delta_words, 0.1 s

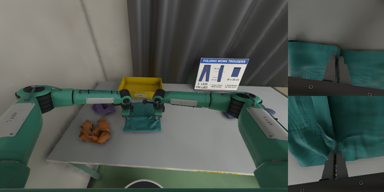R 93 600 427, 1 100 0, 5 0 100, 3. L -115 603 429, 0 100 0, 6 0 100, 4. Base. Head 0 42. Camera 631, 0 67 74, 100 0 0

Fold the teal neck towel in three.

R up 18 near 6 close 3 L left 1 up 17 near 7 tipaway 0 close 4 B500500500
